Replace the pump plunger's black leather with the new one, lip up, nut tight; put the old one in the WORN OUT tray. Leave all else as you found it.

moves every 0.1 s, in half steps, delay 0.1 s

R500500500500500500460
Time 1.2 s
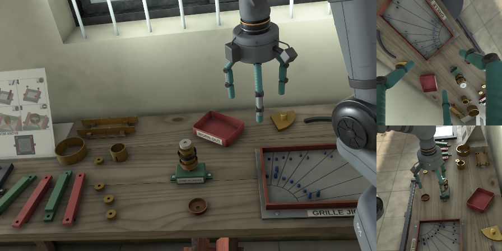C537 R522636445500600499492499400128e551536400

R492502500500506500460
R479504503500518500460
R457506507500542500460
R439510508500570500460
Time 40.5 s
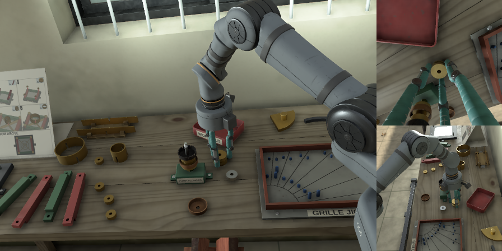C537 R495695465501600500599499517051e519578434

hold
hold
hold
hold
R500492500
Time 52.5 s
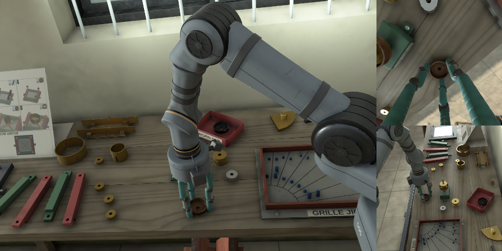C537 R477696421500600500598500482051e498569408

R500482500
R500464503500496500500
R500434508500488500500
R499406517500480500500
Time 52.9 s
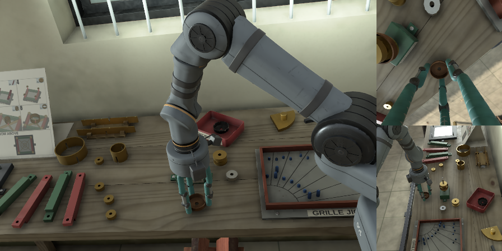C537 R476688422499600500599501487050e502562406

R496392531501474499500
R494394546500472497500
R492408568499470499500
R488424584499470499500
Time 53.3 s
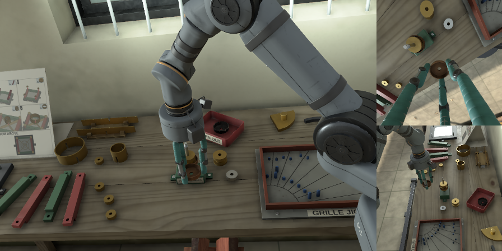C537 R475665431500600500600500508050e512553406

R488448596500474500500
R488478593500482500500
R490504563501488499500
R494520532503494500500
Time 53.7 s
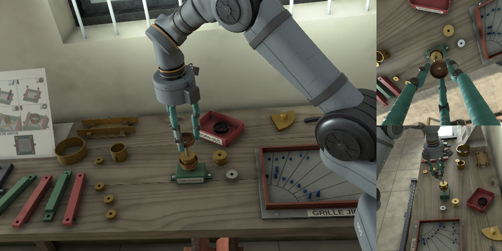C537 R473659449501600499597500523050e512559415

R497516511
R500506503
hold
hold
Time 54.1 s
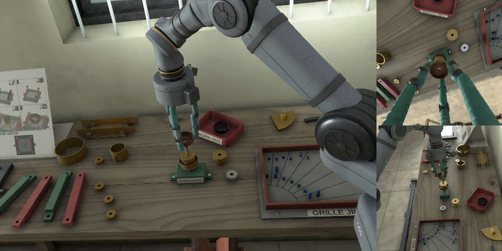C537 R472661451500600500597500524050e512561416

R500504500
R500510500
R500512500
R500512500
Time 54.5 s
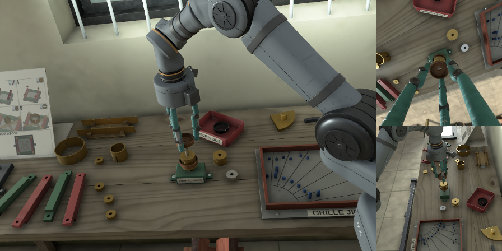C537 R472663451500600500597500524050e511561416

hold
hold
hold
R500512500
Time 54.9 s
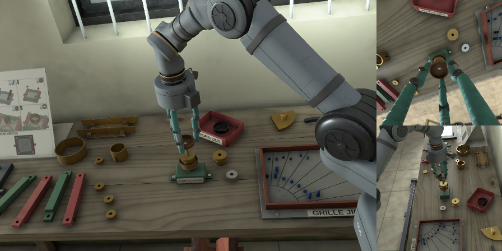C537 R472664451500600500597500524050e511562416

R500528500
R499540501
R500544500
R500534500
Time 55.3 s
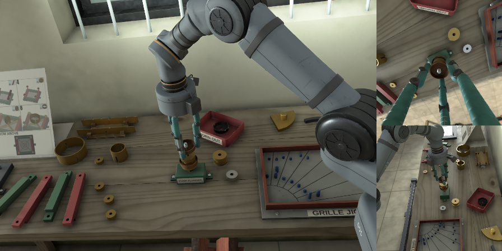C537 R472671451500600500597500524050e509565418

R500520500
R500508500
hold
hold
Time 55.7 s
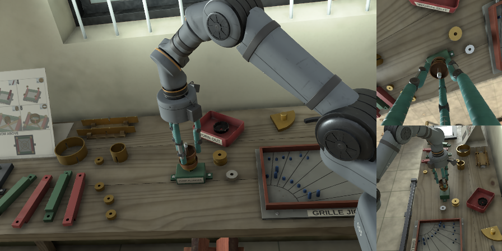C537 R472674451500600500597500524050e509566418

R500502500500500500513
hold
hold
hold
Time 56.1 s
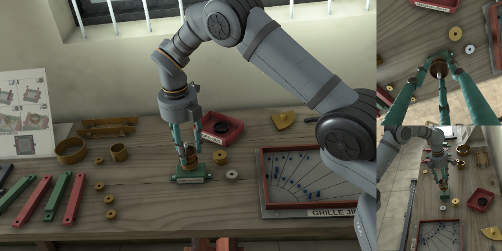C537 R472674451500600500597500524063e509566418

hold
hold
R500492500
R500480500
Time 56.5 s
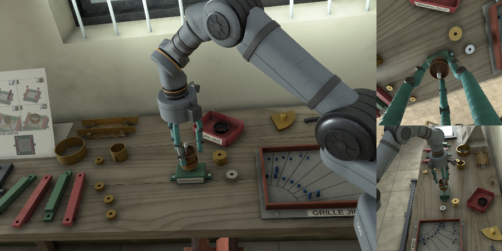C537 R472674451500600500597500524063e509566418

R508466506
R521454514500502500500
R544462527
R569486542499504499500
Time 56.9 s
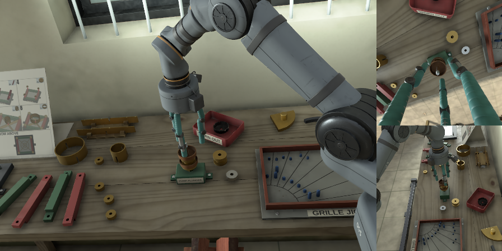C537 R477665454500600501597500523063e514561418

R579516550499506499500
R573546547500508500500
R554568535500506500500
R534580523500504500500
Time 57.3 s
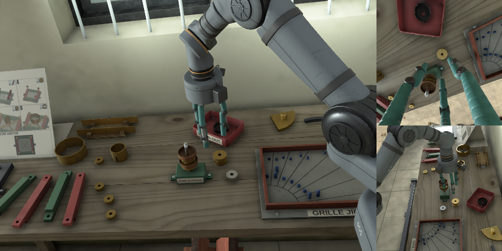C537 R492674464500600500598500518063e522564427

R518570511500504500500
R507546505
R501524501
R500510500
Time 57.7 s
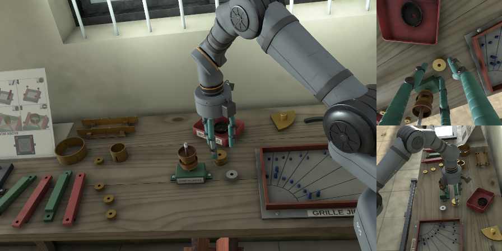C537 R495685465500600500599500517063e521571431

hold
hold
hold
hold
R499514501500500500495
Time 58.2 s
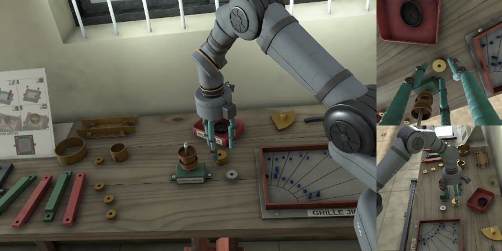C537 R495686465500600500599500517063e521571431

R499528501
R500532500
R500528500
R500516500
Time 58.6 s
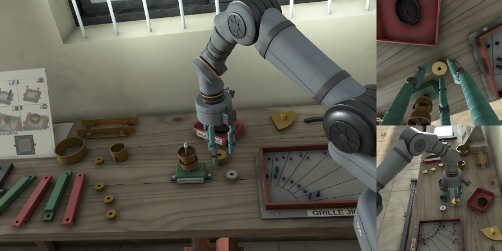C537 R495692465500600500599500517058e519575433

R500506500
hold
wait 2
R500500500500500500478
hold
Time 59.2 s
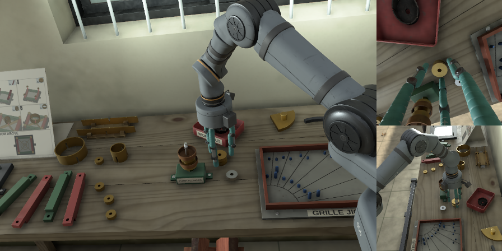C537 R495693465500600500599500517058e519576433

hold
hold
hold
hold
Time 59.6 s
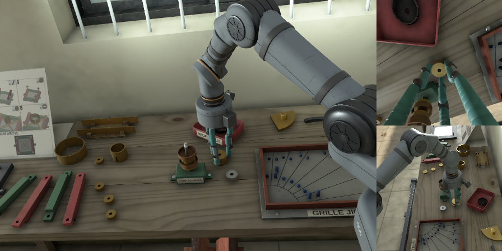C537 R495693465500600500599500517040e519576433

hold
R500500500500500500495
R500492500
R500478500
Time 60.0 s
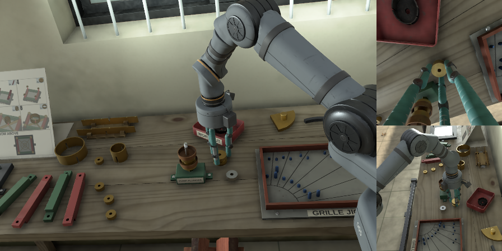C537 R495692465500600500599500517040e519575433

R499450499
R495416494500498500500
R483394488500496500500
R474392481501494499500
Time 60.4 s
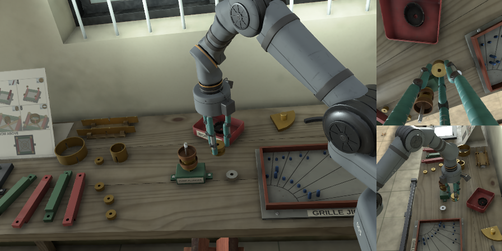C537 R493676464500600500598500518040e522565428

R459398473501494499500
R442406464499494499500
R430430456499494499500
R421460450500496500500
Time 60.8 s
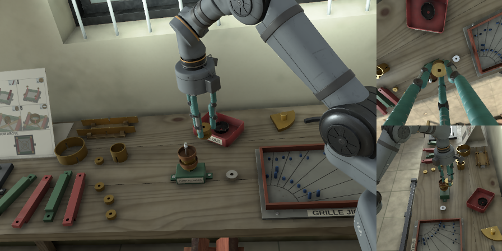C537 R481657457500600500597500523040e518557418

R435490459
R464510479
R489518494
hold
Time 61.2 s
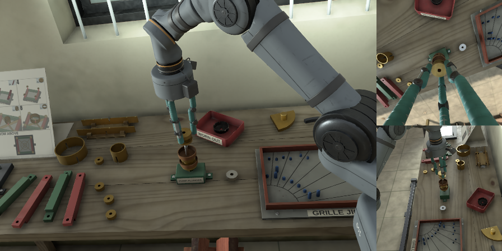C537 R472658451501600500597499523040e512559415

hold
R499496499500498500500
hold
hold
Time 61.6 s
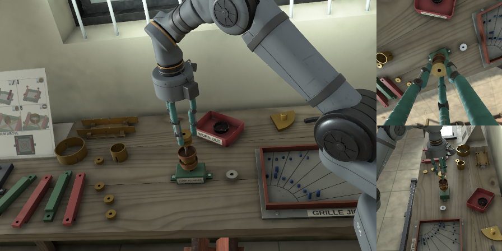C537 R472658451500600500597500524040e512559415

R501504501
R503508500
R501510499
R500508500
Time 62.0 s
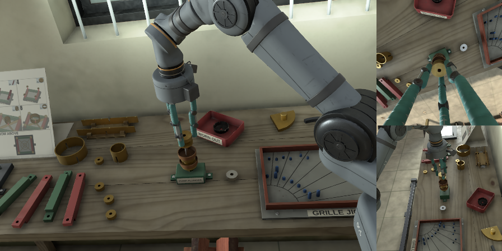C537 R472660451500600500597500524040e512560415

R500504500
hold
hold
R501510499
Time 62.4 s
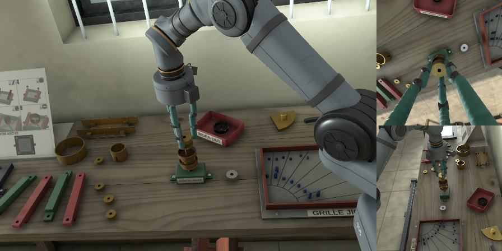C537 R472661451500600500597500524040e512560415

R500522500
R500532500
R499542501
R499542501
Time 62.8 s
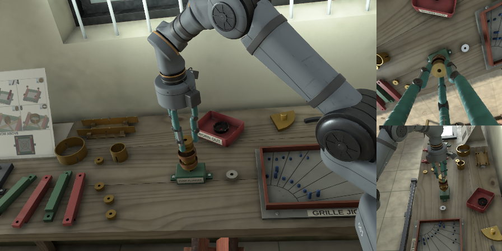C537 R472667451500600500597500524040e510563417

R500520500
R501502499
hold
hold
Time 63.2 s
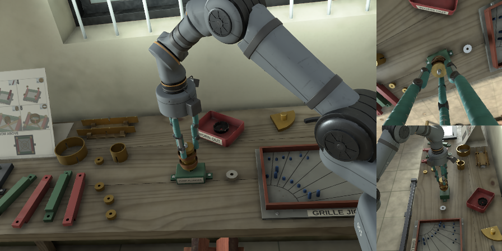C537 R472670451500600500597500524040e509564417

R499502501500500500512
hold
hold
hold
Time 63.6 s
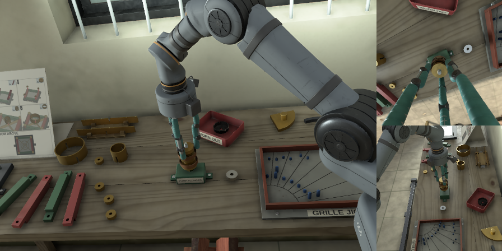C537 R472670451500600500597500524052e509565417

R501496499
R501482499
R507466499
R531454496
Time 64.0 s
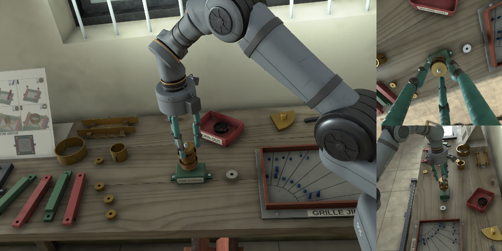C537 R473666451500600500597500524052e511562416

R563452488500502500500
R591476484
R604514480499502499500
R594556481499504499500
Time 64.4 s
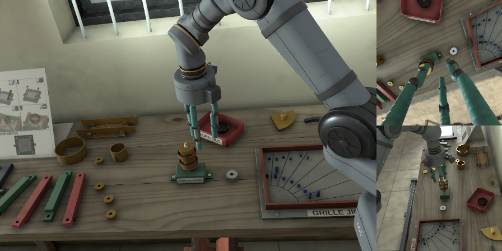C537 R491662448500600501597500523052e523551414

R574586486
R548600491499502499500
R530600494499502499500
R513576496500502500500
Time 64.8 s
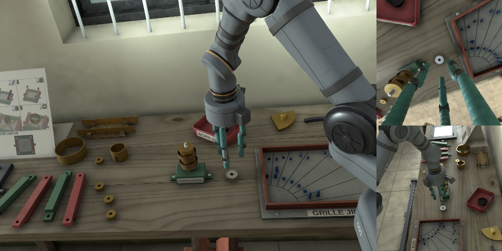C537 R503683445500600500598500520052e523558422

R504546499
R501522499
hold
R499500501
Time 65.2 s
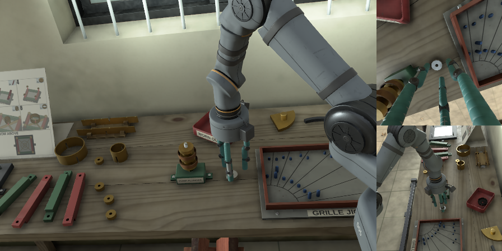C537 R504689445500600500598500520052e521562425

hold
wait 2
R493496507
R488494514
R491514508
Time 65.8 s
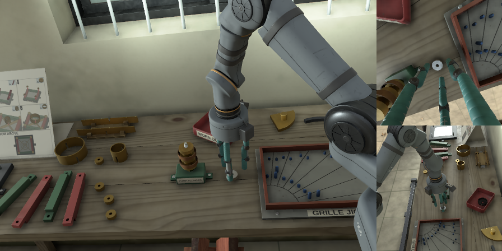C537 R503688446500600501598500520052e521563425

R500536500
R503540497
R501528499
R500514500
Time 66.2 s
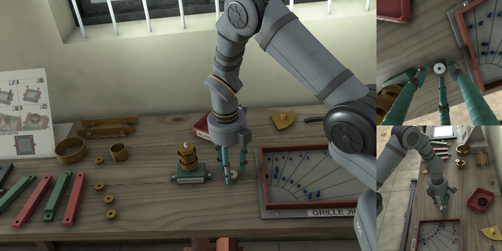C537 R502695447500600500598500520052e519568427

R499504501
hold
hold
hold
R500500500499500501473
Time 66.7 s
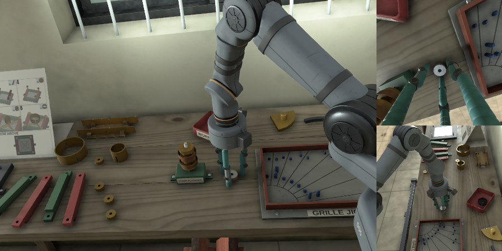C537 R502696447500600500598500520052e518569428

hold
R500500500500500500500
hold
hold
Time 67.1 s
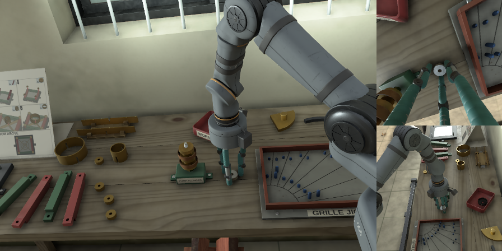C537 R502696447500600500598500520033e519569428

hold
hold
R500500500500500500491
R500492500
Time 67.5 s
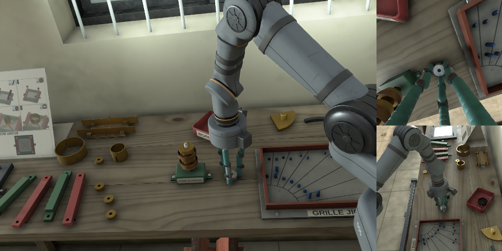C537 R502696447500600500598500520032e519569428

R500478500
R494450500
R486420502499498499500
R473402503
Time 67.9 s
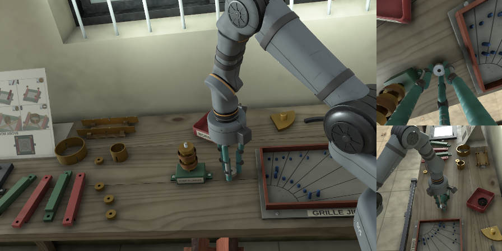C537 R501688447499600500598500520031e521561424

R456398505499498499500
R437404509500498500500
R422414512500496500500
R413434512
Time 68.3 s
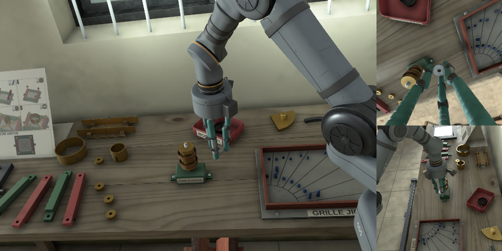C537 R490667448500600500598500522031e520554416

R409456513500498500500
R427482513
R459508508
R484516504
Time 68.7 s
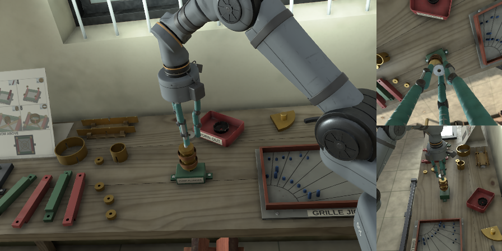C537 R473659451501600499597500524031e512560415

R497508500
hold
hold
hold
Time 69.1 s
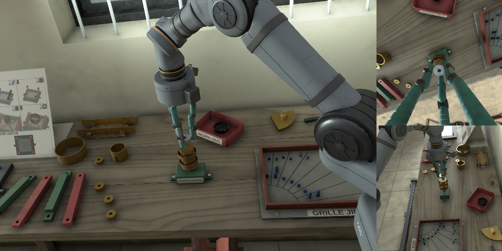C537 R472661451500600500597500524031e512560416

R499506501
R499510501
R499512501
R500512500
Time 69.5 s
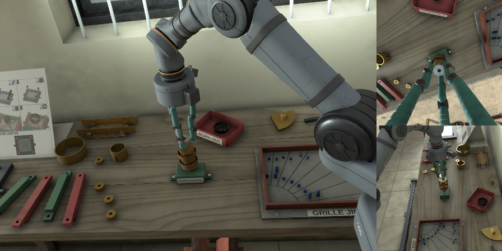C537 R472663451500600500597500524031e511562416

R500512500
R500510500
R500506500
hold
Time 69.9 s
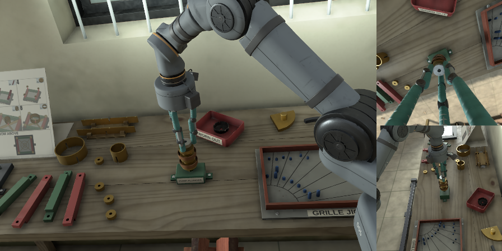C537 R472665451500600500597500524031e511562417

hold
R500504500500512500500
R500504500500530500500
R500504500500566500500
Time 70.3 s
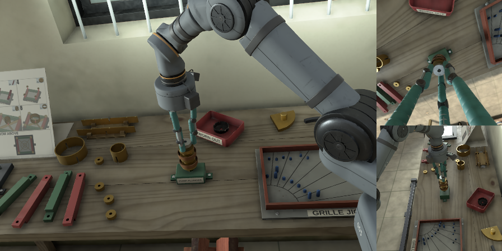C537 R472665451500600500599500513031e510562416

R500504500500600500500
R500504500500614500500
R500504500500616500500
R500504500500618500500
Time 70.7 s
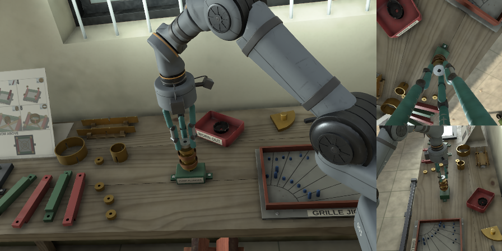C537 R472665451500600500578500437031e509562415

R500504500500618500500
R500504500500618500500
R500504500500618500500
R500504500501618501500
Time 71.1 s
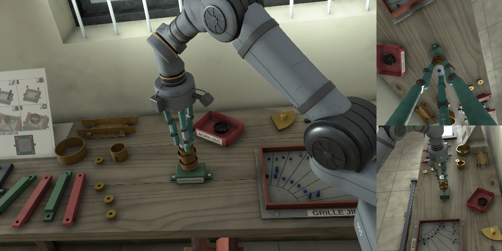C537 R472665451500600499500499400031e507562414

R500504500501618501500
R500504500500618500500
R500504500500616500500
R500504500501618501500
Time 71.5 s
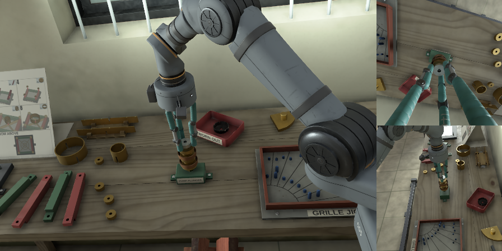C537 R472665451500600500422500437031e506563412

R500504500501618501500
R500504500501618501500
R500504500501616501500
R500504500500616500500
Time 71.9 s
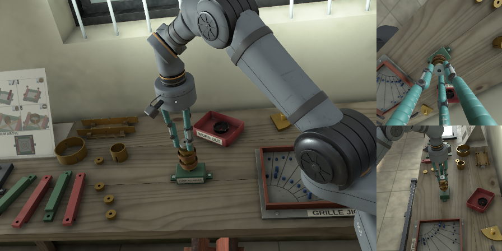C537 R472665451500600500402500521031e505564411

R500504500500618500500
R500504500501620501500
R500504500501616501500e499502499
R500504500500618500500
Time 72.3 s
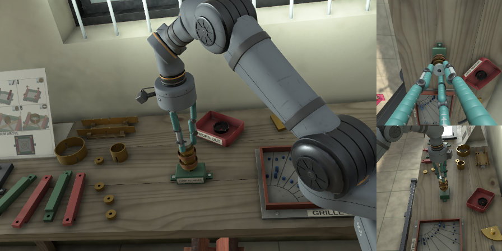C537 R472665451500600500454500589031e504565409

R501504501500618500500
R500504500501618501500
R500504500501618501500
R500504500500618500500
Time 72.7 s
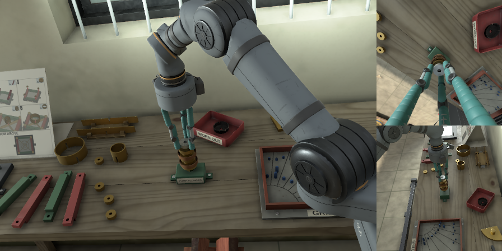C537 R472665451500600500541500591031e504566408

R500504500500610500500
R500504500500568500500
R500504500500524500500
hold
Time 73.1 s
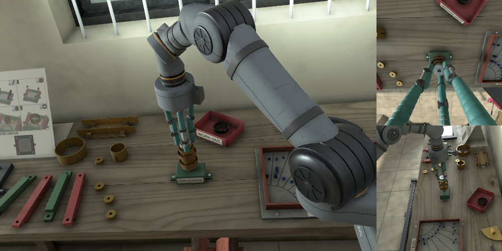C537 R472665451500600500581500559031e503568407

hold
R500504500500482500511
R500504500500456500500
R500504500500424500500
